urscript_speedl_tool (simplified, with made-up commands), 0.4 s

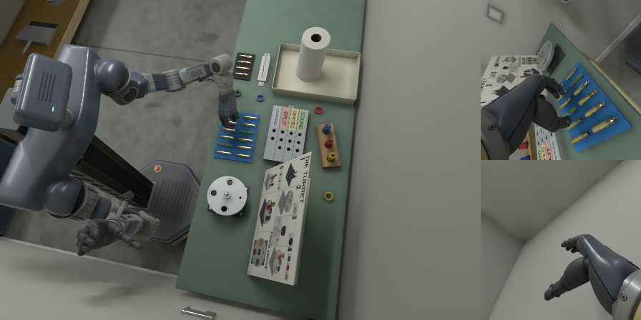R -324 714 64, 76 -50 -41, -52 -85 9, 96, tips 15 -12 123, 21 106 124, 4 106 125, -13 107 122, -28 104 102. L -106 1176 602, 31 95 -7, 21 1 98, 47, tips 15 -16 124, 23 -78 125, 6 -78 125, -10 -40 66, -21 -39 60. Base. Camera 1271, -6 94 34, 100 6 0

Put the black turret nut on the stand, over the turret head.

right: speedl(in_tool([0.001, 0.000, 0.000, 0.00, 0.00, 0.00]), a=5)
right: rq_move(0)
right: set_thumb([0.000, 0.000, 0.000])
right: set_index([0.000, 0.000, 0.000])
right: set_middle([0.000, 0.000, 0.000])
right: set_ring([0.000, 0.000, 0.000])
right: set_little([0.000, 0.000, 0.000])
left: speedl(in_tool([0.038, 0.223, 0.025, -0.05, 0.31, -0.56]), a=5)
left: rq_move(130)
left: set_thumb([0.000, 0.000, 0.000])
left: set_index([0.000, 0.000, 0.000])
left: set_middle([0.000, 0.000, 0.000])
left: set_ring([0.000, 0.000, 0.000])
left: set_little([0.000, 0.000, 0.000])
set_base([0.000, 0.000, 0.000])
